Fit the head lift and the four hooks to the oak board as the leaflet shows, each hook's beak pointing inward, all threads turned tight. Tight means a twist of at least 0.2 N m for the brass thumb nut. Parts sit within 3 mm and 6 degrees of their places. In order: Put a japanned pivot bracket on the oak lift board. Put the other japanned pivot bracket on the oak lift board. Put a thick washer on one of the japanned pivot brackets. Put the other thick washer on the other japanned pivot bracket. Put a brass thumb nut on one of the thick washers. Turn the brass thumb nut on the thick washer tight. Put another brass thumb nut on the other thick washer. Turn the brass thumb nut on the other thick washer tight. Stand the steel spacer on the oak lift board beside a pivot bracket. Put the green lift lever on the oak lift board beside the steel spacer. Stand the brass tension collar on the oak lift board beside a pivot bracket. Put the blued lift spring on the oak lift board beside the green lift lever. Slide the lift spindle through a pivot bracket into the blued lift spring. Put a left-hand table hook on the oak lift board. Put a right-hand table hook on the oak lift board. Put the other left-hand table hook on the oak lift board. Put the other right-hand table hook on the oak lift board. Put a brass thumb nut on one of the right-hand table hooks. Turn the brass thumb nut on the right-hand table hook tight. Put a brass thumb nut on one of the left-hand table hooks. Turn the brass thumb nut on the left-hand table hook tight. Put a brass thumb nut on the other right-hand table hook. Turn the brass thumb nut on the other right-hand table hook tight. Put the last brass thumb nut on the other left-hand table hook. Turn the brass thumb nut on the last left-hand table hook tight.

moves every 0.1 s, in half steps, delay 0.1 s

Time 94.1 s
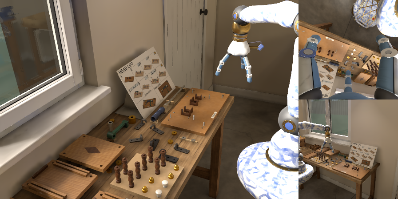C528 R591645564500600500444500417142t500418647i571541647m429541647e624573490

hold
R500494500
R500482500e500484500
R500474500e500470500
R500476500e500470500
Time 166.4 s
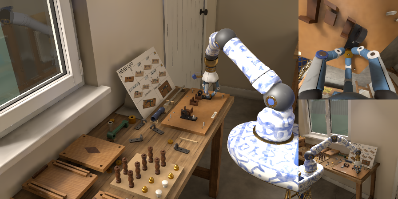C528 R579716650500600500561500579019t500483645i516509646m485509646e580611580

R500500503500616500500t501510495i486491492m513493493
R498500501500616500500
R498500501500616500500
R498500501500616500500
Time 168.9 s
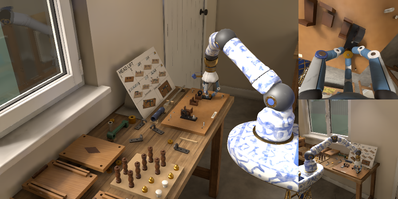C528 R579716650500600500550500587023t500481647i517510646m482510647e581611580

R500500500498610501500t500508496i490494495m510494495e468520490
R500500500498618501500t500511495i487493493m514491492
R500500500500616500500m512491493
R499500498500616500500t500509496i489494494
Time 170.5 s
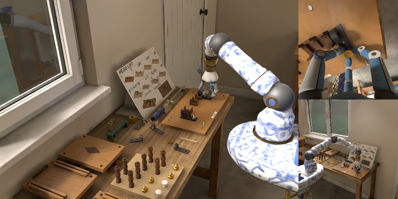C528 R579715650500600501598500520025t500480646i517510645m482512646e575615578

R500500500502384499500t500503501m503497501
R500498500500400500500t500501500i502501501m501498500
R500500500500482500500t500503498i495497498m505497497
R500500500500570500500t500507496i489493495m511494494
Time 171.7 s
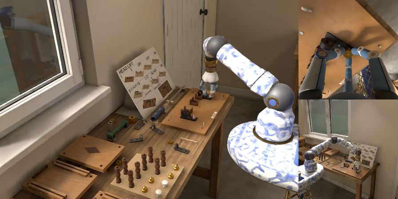C528 R579716650500600500586500449020t500482645i515509645m485510646e571618577

R498496501500518500500t500499500m499501500
R500494500502430499500t500499500i501500500e506490500
R500496500502390499500i500500499
R500498500500384500500
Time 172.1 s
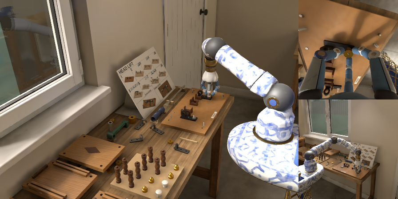C528 R579715650500600500578500437024t500480646i517510646m484512646e570619576

R500500500500384500500
R501502502502384499500m501500499
R500502500502382499500
R498502501500382500500t500498501i501500502m498499501
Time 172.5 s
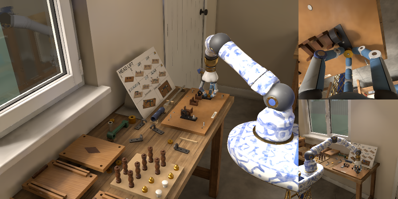C528 R579716650500600500598500520024t500480646i517510645m483511646e575615578

R500502500500384500500i499499502m498500501
R500500500500400500500
R500498500500482500500t500501500i498499499m502498499
R500500500498572501500t500507497i493496496m509495496e476514494
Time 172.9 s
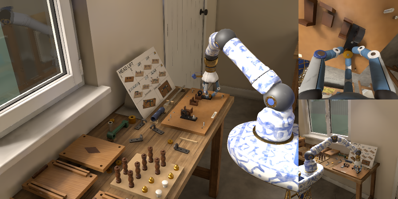C528 R579716650500600500550500587026t500478646i517510647m481511647e581611580

R499500498498610501500t500505500i498499500m504498500
R500500500500616500500t500502500i495498499m503498499
R500500500500616500500t500505497i489495495m508493495
R500502500500618500500t500509495i484492491m513490492
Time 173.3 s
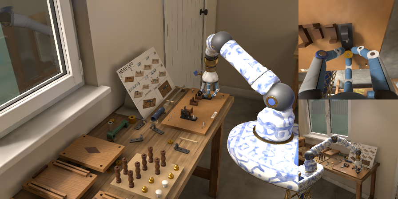C528 R579716650500600500593500536022t500481646i516508647m484511646e575614578

R499500498500618500500i485493492
R499500498498616501500t500506497i489495495m509493495
R499500498498616501500t500502500i496499499m503498499
R499498498500608500500t500499500i501501500m499500500
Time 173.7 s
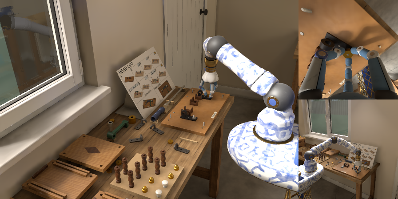C528 R579716650500600500586500449020t500482645i515507646m484510646e571619577

R499500498500566500500t500499500i501501500m499501500e484516493
R499500498500522500500t500498500i501501500m498500500
hold
R500500500500500500500
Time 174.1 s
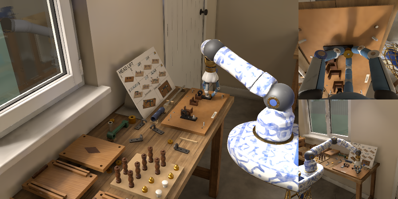C528 R579716650500600500550500413024t500480646i518509646m483511646e568621576

R501500502500492500500i499500499
R501498502500450500500
R500494500500406500500i499500499
R500494500500388500500
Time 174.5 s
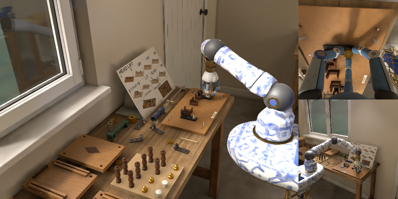C528 R579716650500600500556500417025t500479646i518509646m482511646e569621576

R500498500502384499500
R498500501502384499500
R500502500500384500500
R500502500500384500500i501501501e522486508
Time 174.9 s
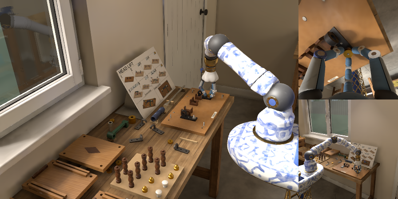C528 R579715650500600500600500498025t500479646i518509646m482511646e574616578

R500502500500384500500t500501501i499501501m501499501
R500502500500382500500t500503501i497499501m499500501
R500500500500400500500t500499500i499500500m500499500
R500498500500482500500t500505498i494496497m507495497
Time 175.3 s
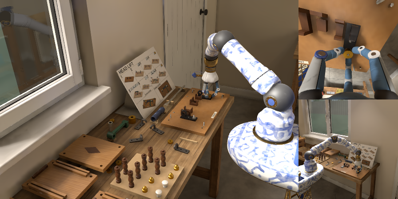C528 R579716650500600500564500577024t500480647i517510647m482511647e579613580

R501500502500570500500t500509496i489494494m513492494
R500500500500610500500t500511495i487493493m513492493
R500498500500616500500t500511495i487494493m513492493
R500500500500616503500e471520490
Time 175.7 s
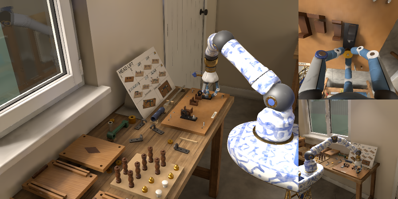C528 R579716650500600500583500555020t500481646i515507645m484510646e577614579

R500498500501618502500m512491493
R500498500500616500500
R500500500498616501500t500508497i490496495m509492495
R500500500498618501500t500503499i496499499m503497499
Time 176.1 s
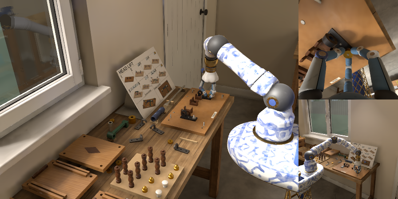C528 R579716650500600500595500470019t500482646i515507645m485510646e572618577

R500498500500600500500t500499500i501500500m499500500
R500496500500518500500t500499500i501500500m499501500
R500494500500430500500t500498500i501501500m498500500
R500496500502390499500t500498500e514484504
